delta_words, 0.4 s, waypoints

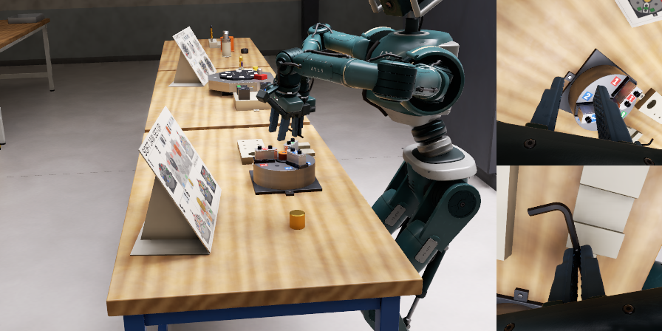R 150 606 2123, -5 99 10, 85 -1 53, 6. L 66 472 1665, -17 95 27, -48 -32 82, 34. Base. Camera 692, -1 32 95, 100 2 0

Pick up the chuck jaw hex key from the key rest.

R left 47 up 38 near 61 tipaway 6 ccw 39 tipleft 9 close 6 L left 49 up 25 away 111 tipaway 18 cw 32 tipleft 5 B500500500
